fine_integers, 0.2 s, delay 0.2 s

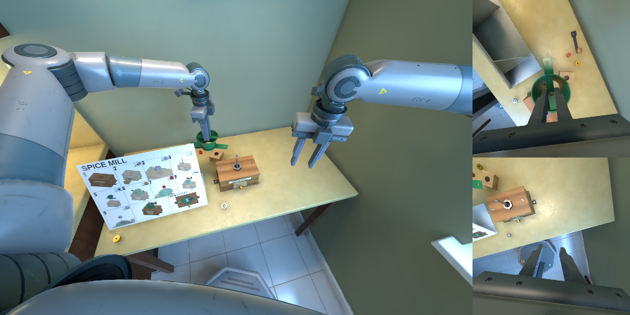R 488 -140 321, 0 0 -100, 0 -100 0, 44. L 649 238 238, 0 0 -100, 100 5 0, 18. Base. Camera 134 14 712, 65 11 -75, 17 -99 0
48846,-13953,32090,-31403,23,-59,4393,64856,23752,23770,-21622,-22783,-69,1790,0,0,0

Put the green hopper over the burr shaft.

48820,-13967,32105,-31393,24,-66,4393,61715,12701,26112,-18304,-25530,32,47,3,0,2
